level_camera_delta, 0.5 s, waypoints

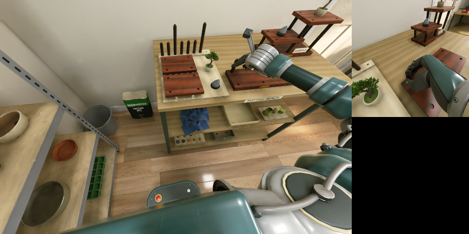R 307 409 572, -35 79 50, 81 -2 59, 12, tips 15 34 124, 24 61 125, 6 61 125, -10 43 56, -22 42 51. Base. Camera 1302, 0 85 53, 100 0 0

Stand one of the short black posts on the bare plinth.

R500502500500500500505t500497500i500502500m500503500r500500500l501499501 B500500500
